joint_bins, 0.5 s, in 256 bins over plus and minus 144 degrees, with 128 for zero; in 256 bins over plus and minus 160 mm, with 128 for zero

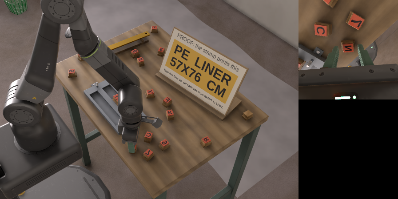R joints 33 33 115 1 32 11, 314 -241 41, 0 0 -100, -70 -71 -1, 44. Torso joints 429. Base. Camera -72 -870 1114, 39 53 -75, 81 -59 0

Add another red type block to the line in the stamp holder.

128 130 128 128 126 128 102 128 128 128 128
